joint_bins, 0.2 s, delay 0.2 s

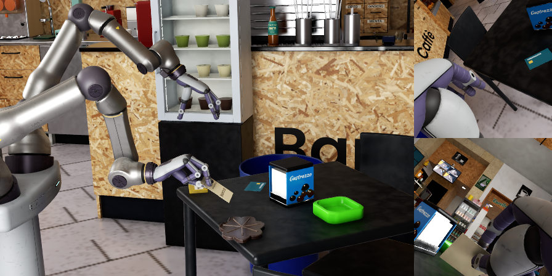R joints -19 64 112 22 -89 -21, 645 -95 831, 81 -5 -58, 58 -4 81, 0, tips 17 46 136, 23 59 137, 5 58 137, -11 27 73. L joints 1 23 110 -62 17 47, 582 304 942, 0 0 -100, -100 0 0, 106, tips 17 12 136, 28 -115 137, 5 -116 138, -18 -116 134. Camera 844 -1877 1434, -10 96 -25, 99 10 -4

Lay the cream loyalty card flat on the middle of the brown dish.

161 116 125 67 153 138 0 128 128 128 128 128 128 128 128 128 128 128 128 128 128 128 128 128 128 255 128 128 128 128 128 128 128 128 128 128 128 128
